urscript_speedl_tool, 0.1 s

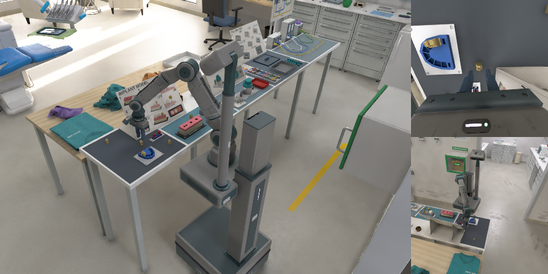R -344 1121 1488, 0 100 0, -79 0 61, 28. Base. Camera 1179, 2 60 80, 100 -3 0

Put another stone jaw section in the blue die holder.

speedl(in_tool([0.001, -0.001, 0.052, 0.00, 0.00, 0.00]), a=5)
rq_move(191)
set_base([0.000, 0.000, 0.00])
